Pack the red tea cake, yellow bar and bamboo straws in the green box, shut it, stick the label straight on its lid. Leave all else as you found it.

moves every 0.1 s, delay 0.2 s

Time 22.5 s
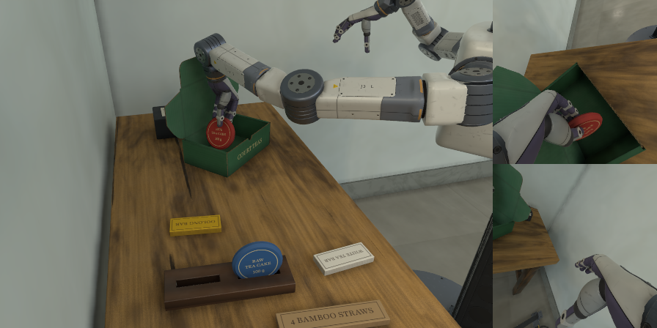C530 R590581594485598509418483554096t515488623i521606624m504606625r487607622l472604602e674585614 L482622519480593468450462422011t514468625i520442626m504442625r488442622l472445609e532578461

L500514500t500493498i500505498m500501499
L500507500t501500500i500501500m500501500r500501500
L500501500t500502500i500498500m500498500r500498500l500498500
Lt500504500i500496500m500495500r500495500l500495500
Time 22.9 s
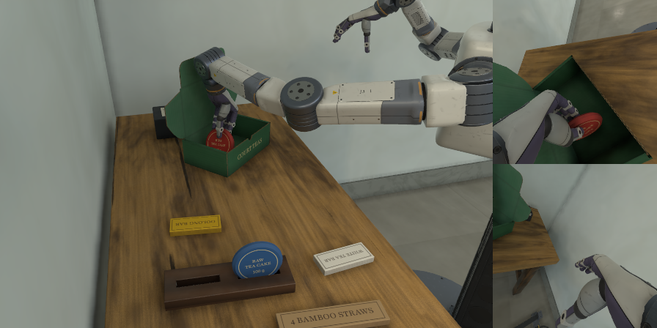C530 R590581594485598509418483554096t515488623i521606624m504606625r487607622l472604602e674585614 L481630518480593468450462422012t514468625i521442626m504441625r488442622l472445609e532583460

Lt500508499i500489499m500489500r500490500l500489500
Lt500506499m500492500
Lt500503499i500494499l500491500
Lt500499500i500499500r500498500l500494500
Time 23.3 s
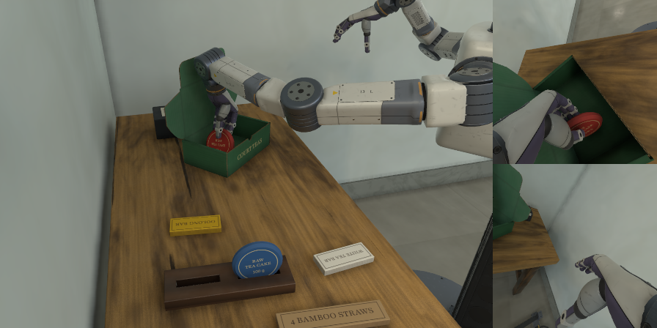C530 R590581594485598509418483554096t515488623i521606624m504606625r487607622l472604602e674585614 L481630518480593468451462422025t514474625i521434626m504434625r488435622l472438609e532583460

L501501501t500509500i500491500m500490500r500489500l500486500
L502503503t500512500i500488500m500487500r500488500l501487500
L504506506r500488500
L506507508l500494500
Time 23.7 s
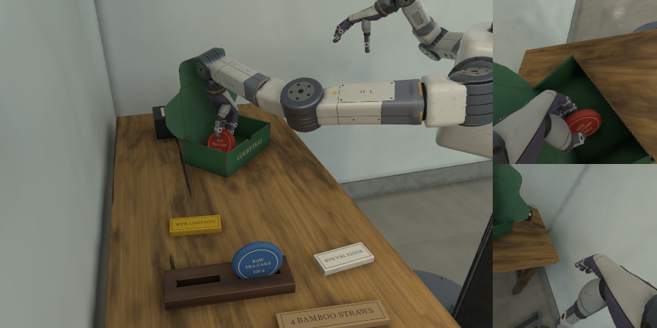C530 R590581594485598509418483554096t515488623i521606624m504606625r487607622l472604602e674585614 L482630519480593468451462422038t514479625i521426626m504427626r488427622l472425609e533583460

L507509510
L507510510
L506512509
L505513508
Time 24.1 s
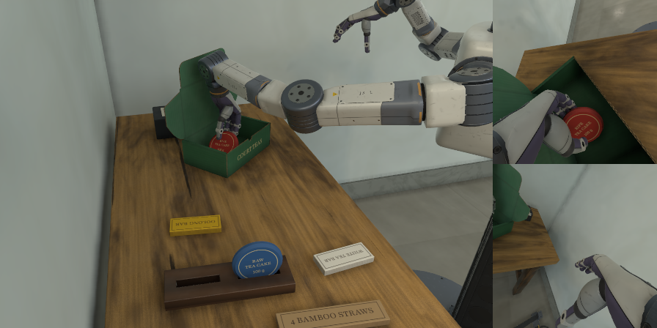C530 R590581594485598509418483554096t515488623i521606624m504606625r487607622l472604602e674585614 L484633522480593468451462422054t514487624i521419625m504419625r488418622l472416609e533585461

L504513506
L502513504
L501512502i501501500
L501511501
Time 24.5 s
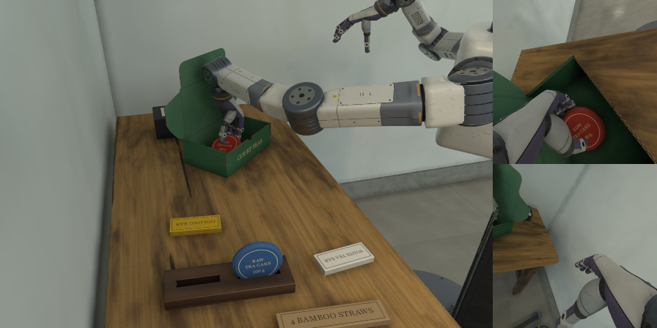C530 R590581594485598509418483554096t515488623i521606624m504606625r487607622l472604602e674585614 L486638525480593468451462422054t514487624i521418625m504418625r488418622l472416609e534587464

L503508504
L506504509
L508501513
L509499514i499500500
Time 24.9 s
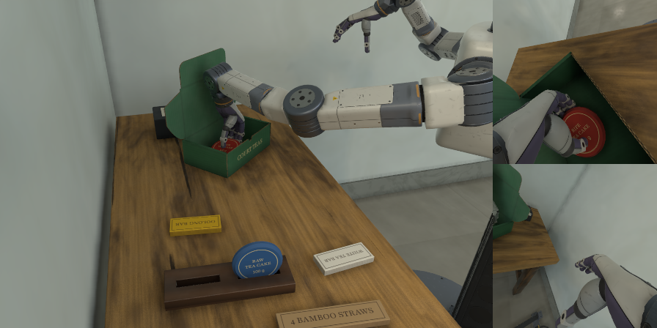C530 R590581593485598509418483554096t515488623i521606624m504606625r487607622l472604602e674585614 L486642526480593468451462422054t514488624i522419625m504418625r488418622l472416609e535589465

L507498512
hold
hold
hold
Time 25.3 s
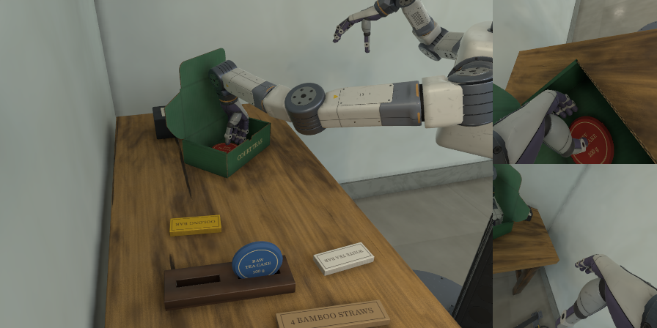C530 R590581594485598509418483554096t515488623i521606624m504606625r487607622l472604602e674585614 L490642531480593468451462422054t514488624i521419625m504418625r488418622l472416609e537589468

L501486499
L503471497t501506500i500494500m500495500r500494500l500495500
L503457492501499500500t501508500i500492500m500492500r500492500l500492499
L501454483502497499500e488485475
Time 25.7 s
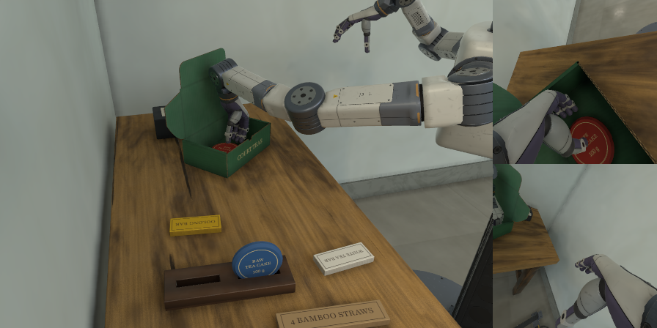C530 R590581594485598509418483554096t515488623i521606624m504606625r487607622l472604602e674585614 L490639531480593468451462422054t514488624i521419625m504418625r488418622l472416609e536589468

L494463465504493499500t500504500
L489476447505490498500
L486487435506487498500
L485488434507487498500
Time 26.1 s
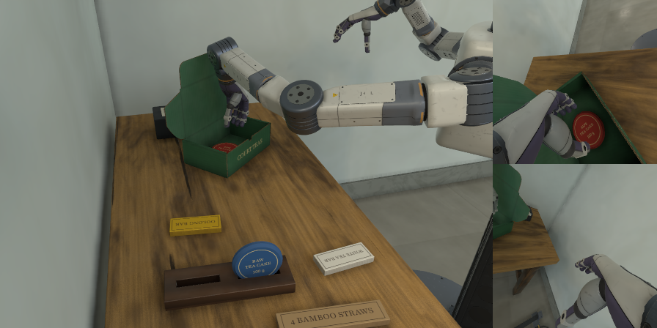C530 R590581594485598509418483554096t515488623i521606624m504606625r487607622l472604602e674585614 L489623522482594471455465417070t515495624i521411625m504411625r488410622l472408608e532584458

L485491435507487498500
L485494436507487498500
L485498435507487498500
L485502434507487498500e513501443
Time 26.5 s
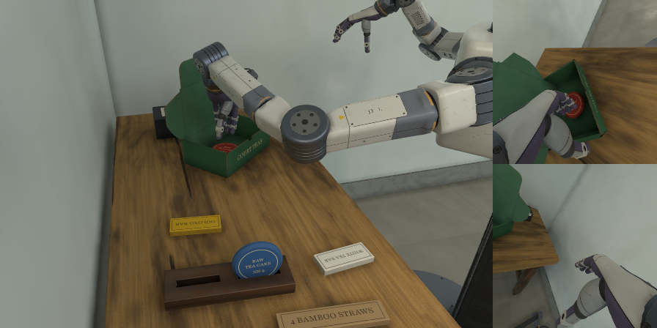C530 R590580593485598509418483554096t515488623i521606624m504606625r487607622l472604602e674585614 L484619496489597477470475408070t515496624i521411625m504410625r488410622l472408608e530588431

L485507434507487498500
L486510435507487498500
L486515436507487498500
L486517438507488498500
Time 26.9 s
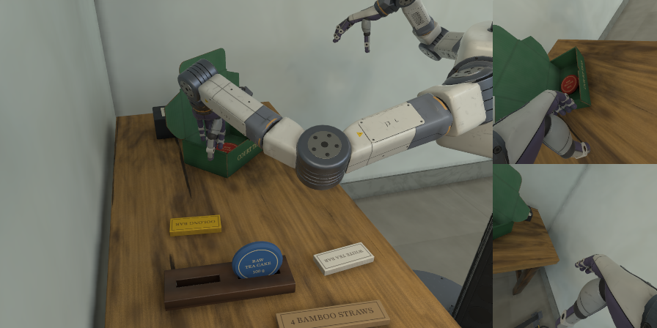C530 R590580593485598509418483554096t515488623i521606624m504606625r487607622l472604602e674585614 L478620470495599486487485402070t515496624i521411625m504410625r488410622l472408608e535589409

L486520438507488498500
L487519441506488499500
L489516449505489499500
L491512462504492499500
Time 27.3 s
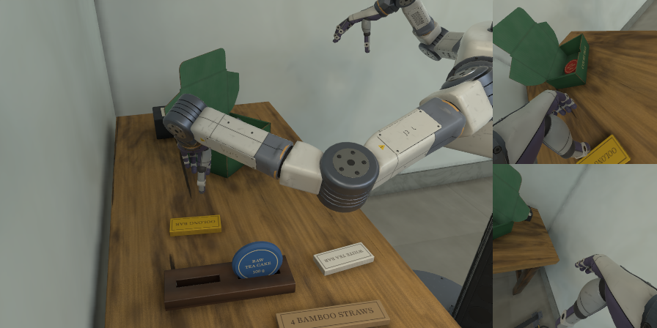C530 R590581594485598509418483554096t515488623i521606624m504606625r487607622l472604602e674585614 L473627446499600495503495400070t515496624i521411625m504410625r488410622l472408608e542590393

L495507479
hold
hold
hold
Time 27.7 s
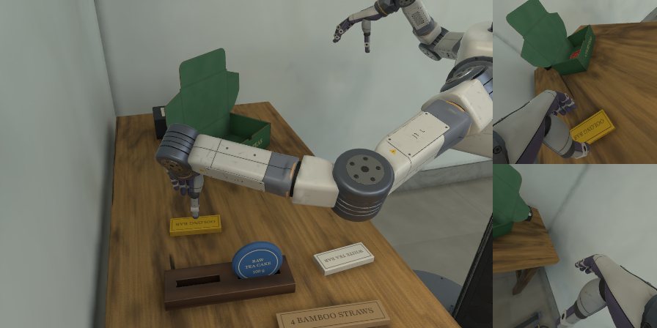C530 R590580593485598509418483554096t515488623i521606624m504606625r487607622l472604602e674585614 L470631433501600500513500401070t515496624i521411625m504410625r488410622l472408608e547590387

hold
L500508500t500497500i500502500m500501500r500504500l500504501
L500517500t500492500i500504500m500502500
L500526500500499500500t500498500i500501500m500501500r500504500e502505499
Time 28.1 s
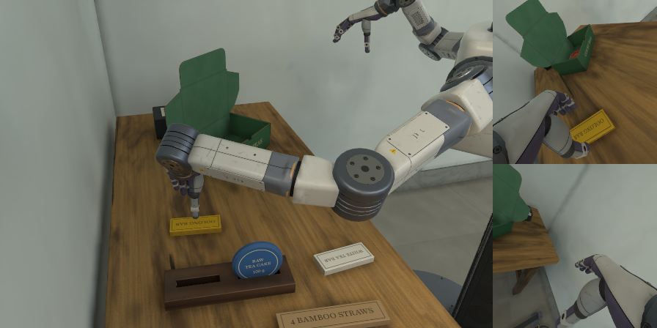C530 R590581594485598509418483554096t515488623i521606624m504606625r487607622l472604602e674585614 L470631433500600500512500401070t515496624i521411625m504410625r488410622l472408608e547590387

L500529499t500494500i500504500m500503500
L500528499t500499500i500502500m500501500
L500524500t500494500i500504500m500502500r500504500l500504500
L500514500500500501500i500505500m500505500r500505500l500505500
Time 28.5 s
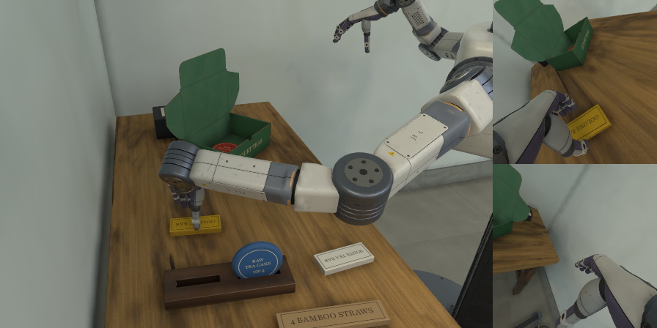C530 R590581594485598509418483554096t515488623i521606624m504606625r487607622l472604602e674586614 L470641432500600500513500401062t515490624i521415625m504413625r488414622l472412609e547592387

L500506500i500505500r500505500
Lt500496500i500505500m500505500r500505500l500504500
Li500505500m500505500r500505500l500504500
Lt500497500i500505500m500505500r500505500l500504500
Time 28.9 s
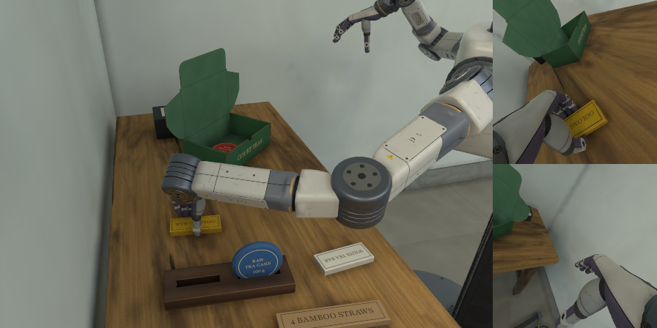C530 R590581594485598509418483554096t515488623i521606624m504606625r487607622l472604602e674585614 L470646432500600500513500401052t515486624i521420625m504417626r488419622l472417609e548594388

Lt500501500i501500500m500505500r500502500l500504500
Li500499500m500505500r500500499l500504500
Lm500506500r500499500l500505500
Lt500496500i500502500m500501500r500501500
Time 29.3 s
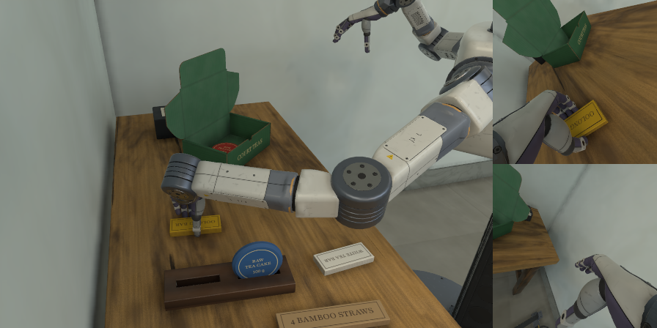C530 R590581594485598509418483554096t515488623i521606624m504606625r487607622l472604602e674586614 L470646433500600500513500401048t515486625i521422625m504423626r488423622l472423609e548594388

Lt500491499i500505500m500500499r500501500
Lt500486498i500507499m500501499
L500497500r500502500
L502485503500498500500t500488498i500507499m501505499l500501500
L504471508500494500500
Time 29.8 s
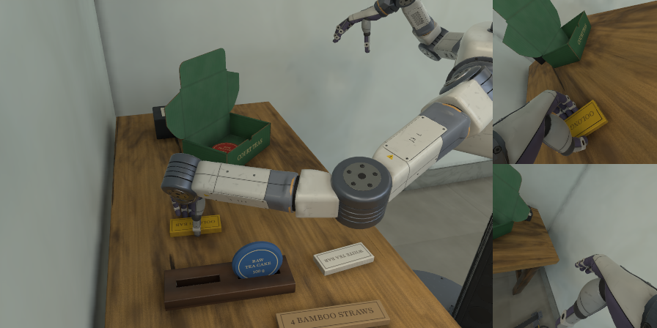C530 R590581594485598509418483554096t515488623i521606624m504606625r487607622l472604602e674586614 L470646432500600500513500401046t515485624i521423625m504423625r488423622l472427609e548594388

L509458520500486500500
L514452532500478500500
L518454542500475500500
L518460548501475500500
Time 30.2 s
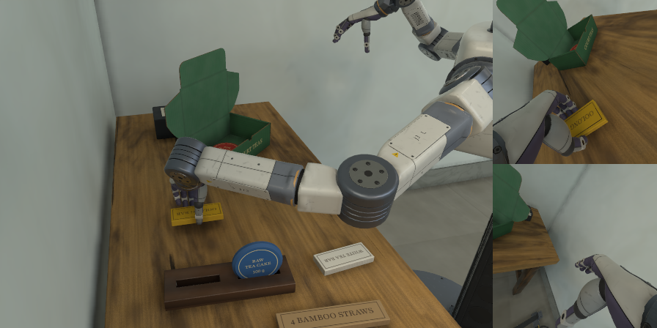C530 R590581593485598509418483554096t515488623i521606624m504606625r487607622l472604602e674586614 L471637436500600499522499402046t515484624i521424625m504424625r488424622l472427609e549590384

L516471555501478500500
L513481560501481500500
L511492564501484499500
L509498566501486500500e477516538
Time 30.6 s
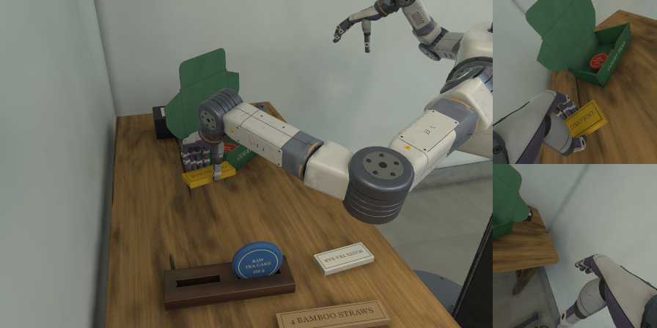C530 R590580593485598509418483554096t515488623i521606624m504606625r487607622l472604602e674586614 L478620454499600499552500415046t515484624i521424625m504424625r488424622l472427609e550585381

L509502567500488500500e476515545
L509502566500489500500
L509502566500489500500
L509502565500488500500
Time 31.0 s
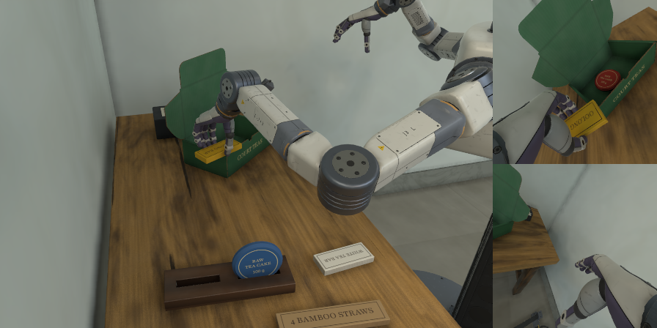C530 R590581594485598510418483554096t515488623i521606624m504606625r487607622l472604602e673586614 L482619480500600500568500427046t515484624i521424625m504424625r488424622l472427609e542591395

L509501565500488500500
L508502563501489500500
L507502554500491500500
L506501541500493500500
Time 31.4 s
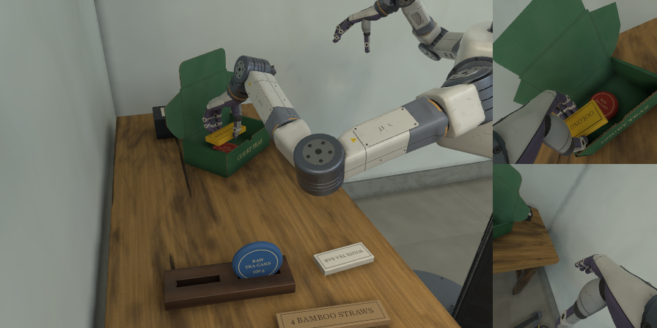C530 R590581594485598510418483554096t515488623i521606624m504606625r487607622l472604602e674585614 L486620506500600500579500439046t515484624i521424625m504424625r488424622l472427609e535596417

L503499522
L502500508
hold
hold
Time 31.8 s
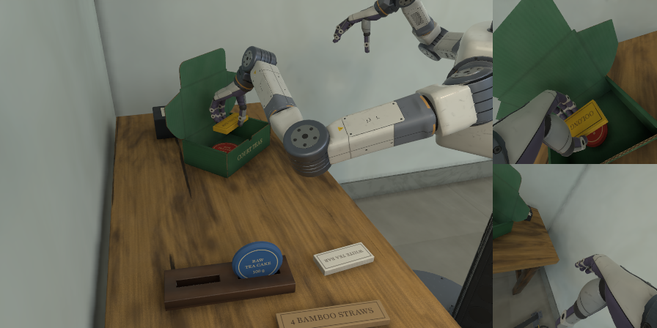C530 R590581594485598509418483554096t515488623i521606624m504606625r487607622l472604602e674585614 L488620523500600500585500447046t515484624i521424625m504424625r488424622l472427609e533598434

hold
L498510501
L497520501
L495532502
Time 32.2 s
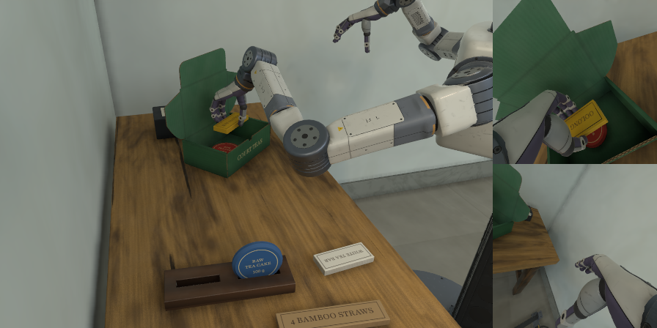C530 R590581594485598509418483554096t515488623i521606624m504606625r487607622l472604602e674585614 L488620523500600500585500447046t515484624i521424625m504424625r488424622l472427609e533598434

L495536503500500501500e504511499
L496534503
L497527502
L498521501t501488499m499504499r500503499
